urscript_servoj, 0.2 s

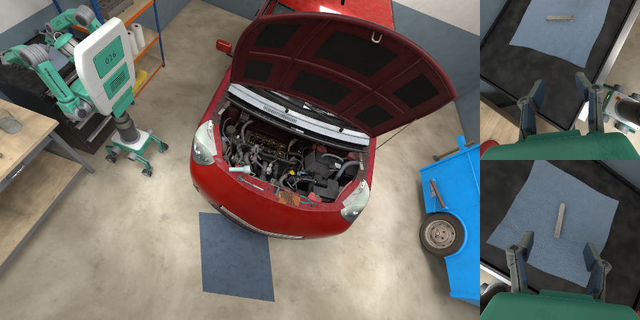R joints 160 -8 8 104 28 -23 147, 583 -152 322, 54 21 -82, 38 -93 1, 80. L joints 167 -10 6 110 59 -40 97, 515 95 350, 39 -50 -78, -79 -62 0, 50. Torso joints 240. Base. Camera -1120 897 1633, -2 -49 -87, -93 -31 19
servoj([2.7988, -0.1310, 0.1375, 1.8134, 0.4822, -0.3946, 2.5582]) # right
rq_move(80) # right
servoj([2.9195, -0.1802, 0.1025, 1.9166, 1.0334, -0.6925, 1.6853]) # left
rq_move(144) # left
set_torso([0.240])
set_base([0.000, 0.000, 0.0000])

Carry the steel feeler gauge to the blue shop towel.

servoj([2.7971, -0.1322, 0.1370, 1.8112, 0.4820, -0.3969, 2.5589]) # right
set_base([0.000, 0.000, -0.0001])
